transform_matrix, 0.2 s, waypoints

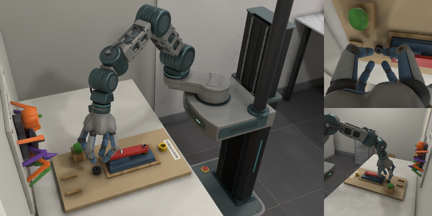R 617 192 87, 22 26 -94, -74 67 2, 38, tips 0 -29 157, 28 0 157, 0 28 157, -27 0 157. Base. Camera 783 1047 939, -34 -72 -60, -92 40 3
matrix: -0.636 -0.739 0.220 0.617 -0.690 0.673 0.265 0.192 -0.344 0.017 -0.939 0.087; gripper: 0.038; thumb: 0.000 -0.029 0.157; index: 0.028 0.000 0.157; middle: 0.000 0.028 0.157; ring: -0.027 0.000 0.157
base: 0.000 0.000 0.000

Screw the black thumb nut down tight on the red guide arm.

matrix: -0.648 -0.738 0.186 0.619 -0.704 0.674 0.223 0.194 -0.291 0.014 -0.957 0.082; gripper: 0.026; thumb: 0.000 -0.023 0.155; index: 0.020 0.000 0.154; middle: 0.000 0.019 0.154; ring: -0.019 0.000 0.154
